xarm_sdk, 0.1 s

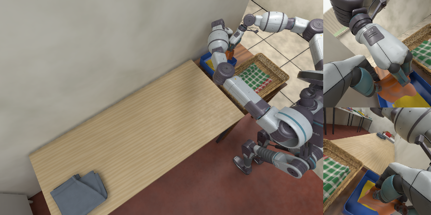R 799 -145 167, 0 0 -100, 0 100 0, 0, tips 21 47 154, 28 67 155, 9 66 156. L 890 -148 172, 1 0 -100, 1 100 0, 0, tips 21 -46 154, 28 -66 155, 3 -61 154. Base. Camera 144 966 1500, 37 -22 -90, -57 -82 -4
right.set_servo_cartesian([798.7, -145.2, 167.0, -180.0, -0.1, 179.7])
right.set_gripper_position(0)
right.move_thumb(21.2, 47.2, 154.3)
right.move_index(28.1, 67.1, 155.0)
right.move_middle(9.0, 66.1, 155.9)
left.set_servo_cartesian([890.5, -148.1, 172.4, 179.8, 0.4, 179.5])
left.set_gripper_position(0)
left.move_thumb(21.5, -46.4, 153.7)
left.move_index(28.4, -66.2, 154.8)
left.move_middle(3.2, -60.8, 154.4)
base.move(0.0, 0.0, 0.0)

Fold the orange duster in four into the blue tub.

right.set_servo_cartesian([798.9, -151.5, 160.0, -180.0, -0.1, 179.8])
right.move_thumb(26.5, 87.9, 135.5)
right.move_index(29.0, 42.0, 143.4)
right.move_middle(7.3, 50.5, 147.5)
left.set_servo_cartesian([890.8, -154.5, 165.5, 179.8, 0.4, 179.5])
left.move_thumb(26.3, -84.1, 136.5)
left.move_index(28.7, -42.0, 143.5)
left.move_middle(7.4, -48.3, 148.3)
base.move(0.1, -0.1, 0.0)
